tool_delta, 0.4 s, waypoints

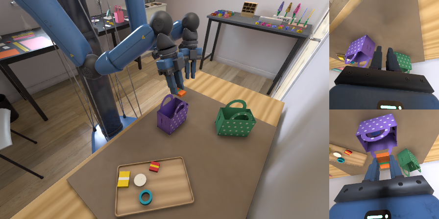R 54 352 480, 28 93 -26, 67 1 74, 29. L 127 391 636, 7 91 -40, 99 0 16, 16. Base. Camera 552, 1 69 72, 100 -2 0

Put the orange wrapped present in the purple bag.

R507509497498500497499 L500500500 B500500500
